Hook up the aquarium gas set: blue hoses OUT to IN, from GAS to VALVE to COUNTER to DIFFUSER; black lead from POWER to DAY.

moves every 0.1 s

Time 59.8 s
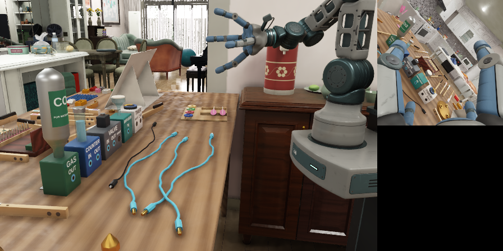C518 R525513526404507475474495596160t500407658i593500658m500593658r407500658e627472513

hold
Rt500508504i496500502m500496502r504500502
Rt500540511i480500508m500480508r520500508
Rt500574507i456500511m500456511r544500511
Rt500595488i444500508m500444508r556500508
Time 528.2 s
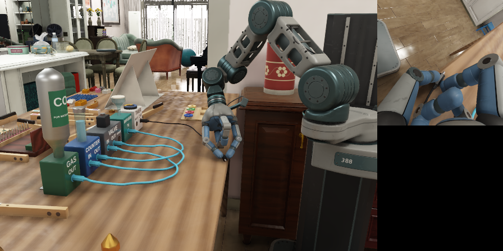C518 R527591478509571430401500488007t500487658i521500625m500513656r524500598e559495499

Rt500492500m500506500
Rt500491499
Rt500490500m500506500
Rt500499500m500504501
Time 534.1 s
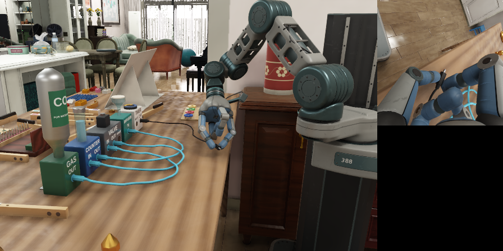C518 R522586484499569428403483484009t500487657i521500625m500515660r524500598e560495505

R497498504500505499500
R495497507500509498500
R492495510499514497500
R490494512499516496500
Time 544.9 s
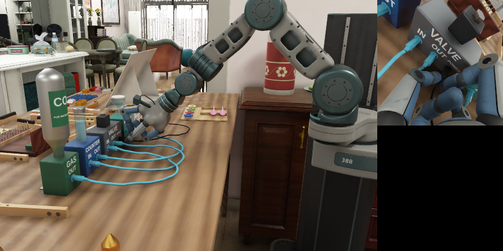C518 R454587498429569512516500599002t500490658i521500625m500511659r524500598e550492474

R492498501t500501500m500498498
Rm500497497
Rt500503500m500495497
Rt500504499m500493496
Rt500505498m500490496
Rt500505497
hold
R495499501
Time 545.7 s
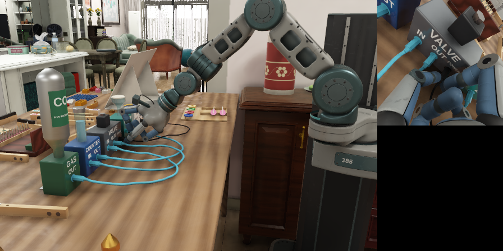C518 R454586498429570512516500599003t500490658i521500625m500512658r524500598e549492474

R497499500
R499499500
R500499500500500500500
hold
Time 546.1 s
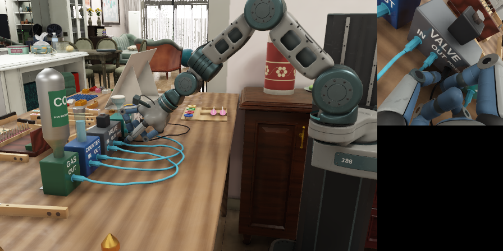C518 R454586498429569512516500599003t500489658i521500625m500512658r524500598e550492473

Rt500502499m500496498
Rt500503498m500494497
R499500500t500504498m500492496
Rt500506497m500490495
Rt500492499m500506500
hold
Rt500492499m500506500
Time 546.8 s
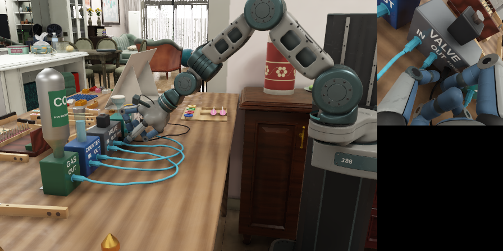C518 R454586498429569512517500599012t500484657i521500625m500515658r524500598e550492473

Rt500492500m500506500
R501500500t500496501m500504500
Rt500500501m500502500
hold
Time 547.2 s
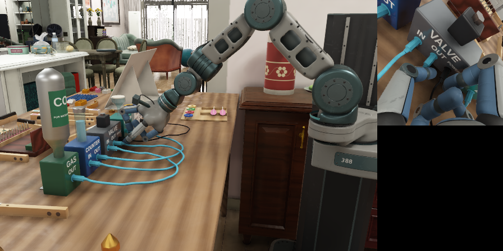C518 R454586498429569512516500599023t500478658i521500625m500520658r524500598e550492473

Rt500502500
hold
Rm500500499
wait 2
R501499500
R503497500
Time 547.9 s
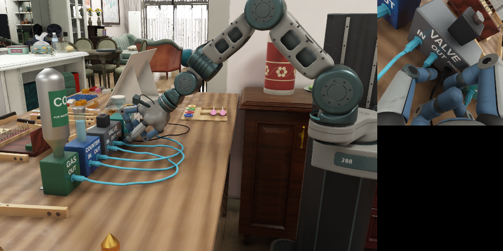C518 R454586498429569512516500599021t500480658i521500625m500520657r524500598e550492473

R506493503
R509490508
R513488517
R516488527500500501500e515494511
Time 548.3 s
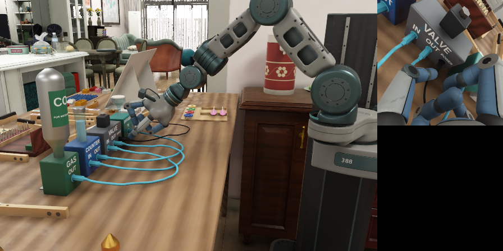C518 R459582503429569512517500599021t500480658i521500625m500520657r524500598e553489475

R517489537500501501500
R516492543
R514495549
R512497551
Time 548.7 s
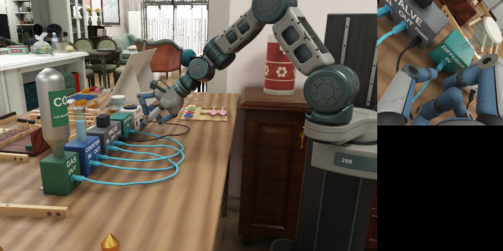C518 R465579522428569513518500598021t500480658i521500625m500520657r524500598e558488483

R509499551500500501500
R507502550
R505504546
R503504541
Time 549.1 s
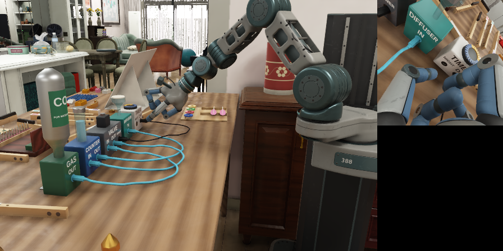C518 R468580542428568513518500598021t500480658i521500625m500520657r524500598e557490497

R500506531
R498507522
R498504512
R499502506
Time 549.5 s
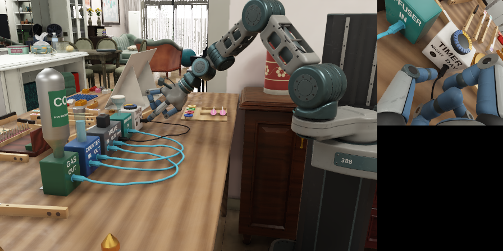C518 R467582550428568513517500598021t500480658i521500625m500520657r524500598e555494505

hold
hold
hold
R500502500
R498504501
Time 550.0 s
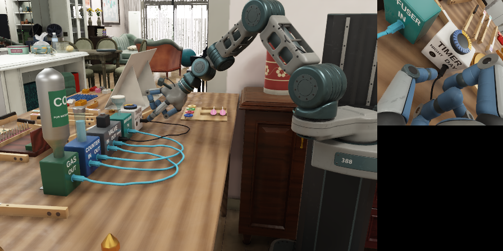C518 R467582550428568513518500598021t500480658i521500625m500520657r524500598e555494505

R496508501
R495510501
R496508501
R498505501
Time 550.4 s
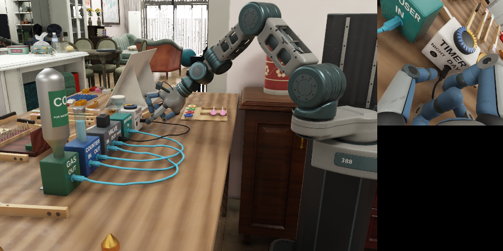C518 R465586551428568513517500598021t500480658i521500625m500520657r524500598e553496507

R499502501
hold
hold
hold
Rt500510500m500494500
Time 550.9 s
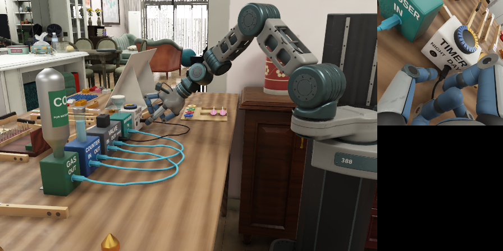C518 R465586551428568513518500598021t500480658i521500625m500520657r524500598e553497507

hold
Rt500508500m500494500
Rm500494500
Rt500504499m500494500
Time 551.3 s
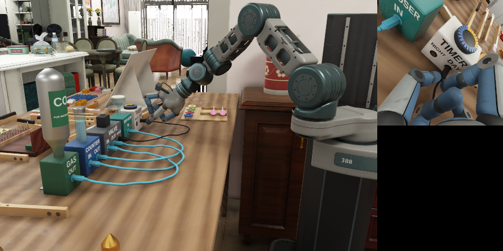C518 R465586551428568513518500598005t500489658i521500625m500513657r524500598e553497507

R500500500t500504499
Rt500505498m500494499
Rt500506497m500493499
Rt500506496m500492498
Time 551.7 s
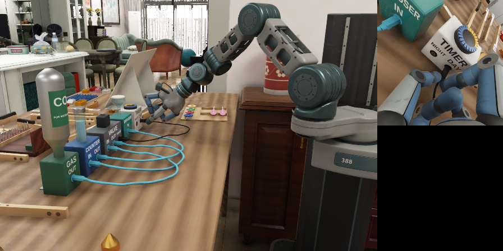C518 R465586551428568513518500598003t500490658i521500625m500512659r524500598e553497507

Rt500506495m500490496
Rm500490494
hold
hold
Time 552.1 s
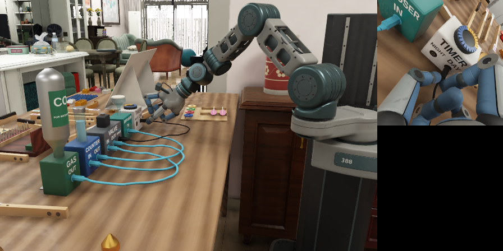C518 R465586551428568513518500598003t500490657i521500625m500511659r524500598e553497507

R500500500
R499500500
R497500500
R495499500
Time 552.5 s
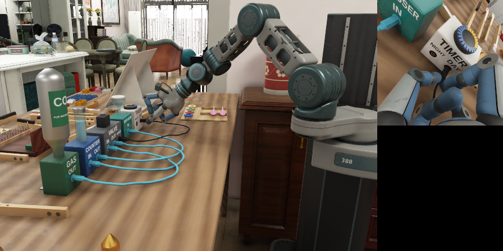C518 R464586551428568513518500598002t500490656i521500625m500511659r524500598e552497507

R494499499500500500500
R492499499t500500502m500497498
R492499499m500495497
Rt500501502m500493496
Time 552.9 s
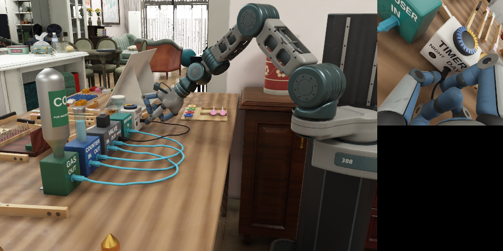C518 R464586551429569513518500598004t500489659i521500625m500512658r524500598e552497507

Rt500503501m500492496
R493499500t500505499m500490495
Rt500506497m500488494
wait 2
R495499500
R497499499500500500500
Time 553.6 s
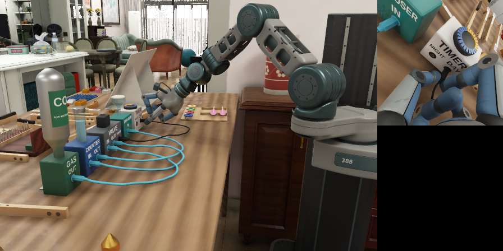C518 R464586551429569513518500598004t500489659i521500625m500512658r524500598e552497507

R499500499
R500500499
R500500499500500500500t500502497m500497499
Rt500503496m500496499
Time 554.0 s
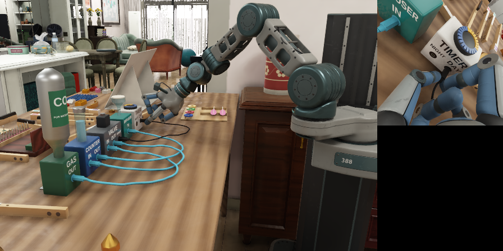C518 R464586551429569513518500598004t500489659i521500625m500512658r524500598e552497507

Rt500504495m500494498
Rt500506495m500491497
Rt500507496m500489495
Rt500492499m500506500
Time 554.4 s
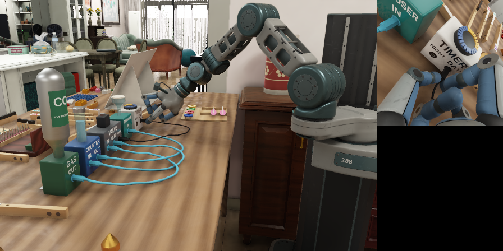C518 R464586551429569513518500598003t500490656i521500625m500511659r524500598e552497507

hold
Rt500492498m500506500
Rt500496501m500506500
Rt500500502
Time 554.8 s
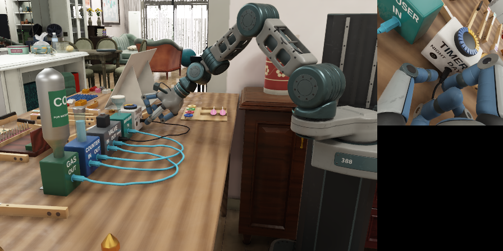C518 R464586550429569513518501598018t500481654i521500625m500518659r524500598e552497507

Rt500500503m500502500
Rm500500499
Rt500499501
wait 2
R501499500
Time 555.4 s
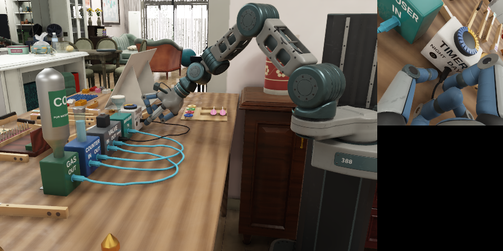C518 R464586551429569513518501598020t500480657i521500625m500520658r524500598e552497507

R503497500
R507492499
R511486498
R516478496
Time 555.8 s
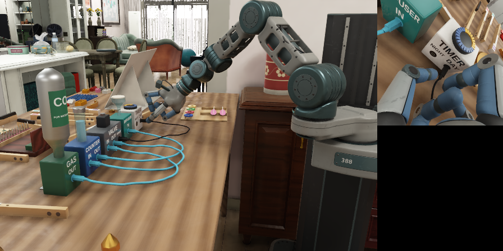C518 R466583550429569513518500598020t500480658i521500625m500520658r524500598e554494505

R520473496
R523468495
R524465496
R525462496
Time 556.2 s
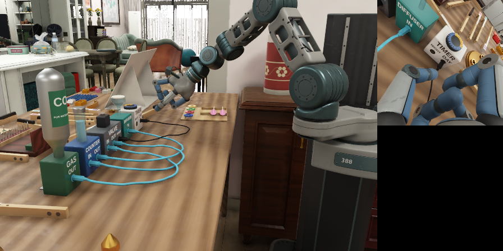C518 R476570549429569513518500598020t500480658i521500625m500520658r524500598e563486499

R526461495
R527459494
R527458495
R527458495
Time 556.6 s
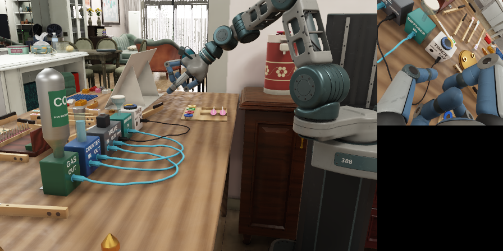C518 R487553547429569513519500598020t500480658i521500625m500520658r524500598e573478490

R526460496
R523465496
R518473497
R511483498
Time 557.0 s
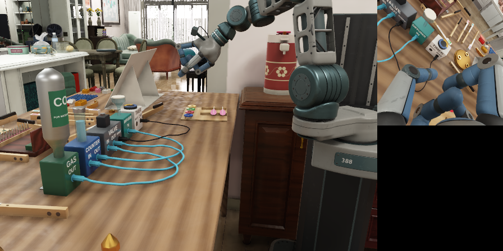C518 R497539545429569513519500598020t500480658i521500625m500520658r524500598e580474482

R505490499
R502496500
hold
hold
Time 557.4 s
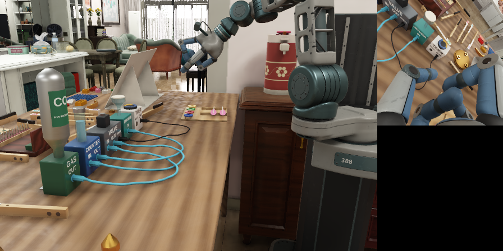C518 R498536544429569513518500598020t500480658i521500625m500520658r524500598e580474481

Rt500499500m500501500r500500501
Rt500489504i506500512m500511504r494500515
Rt500469507i528500529m500529507r471500549
Rt500445504i555500533m500552505r416500562
Rt500444497i563500520m500554499r401500545
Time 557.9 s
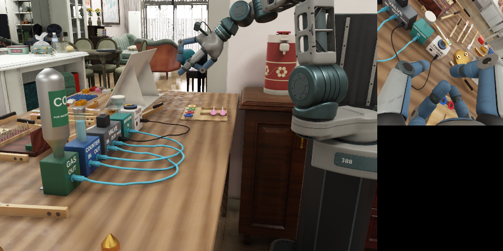C518 R498536545429569513518500598081t500447665i546500653m500547665r496500645e580474481

Rt500467496r419500515
Rt500480494m500526493
Ri509500498m500516495r475500493
hold
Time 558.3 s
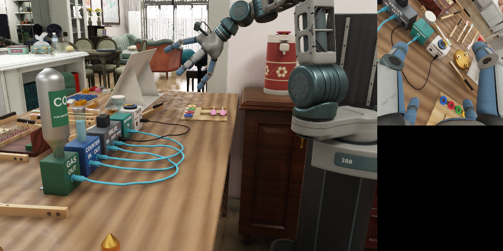C518 R498536545429569513518500598160t500408658i591500658m500589659r416500661e580474481

hold
hold
hold
hold
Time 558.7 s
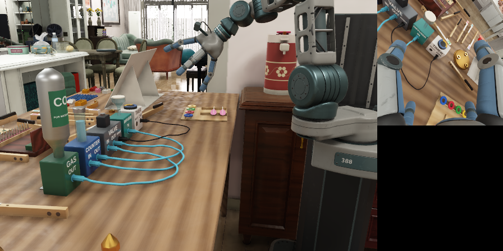C518 R498536545429569513518500598160t500407658i593500658m500593658r407500658e580474481

hold
hold
hold
hold
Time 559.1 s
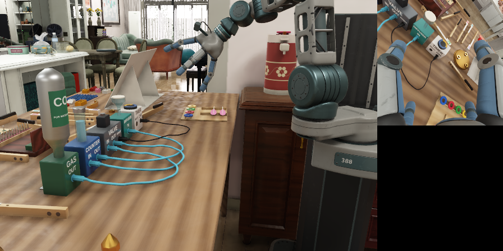C518 R498536545429569513518500598160t500407658i593500658m500593658r407500658e580474481

hold
hold
hold
hold
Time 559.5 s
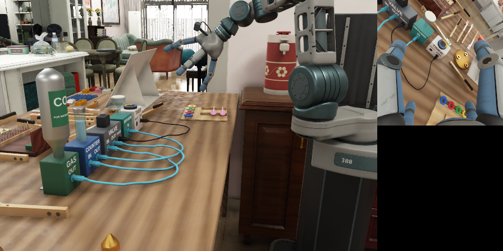C518 R498536545429569513518500598160t500407658i593500658m500593658r407500658e580474481

done
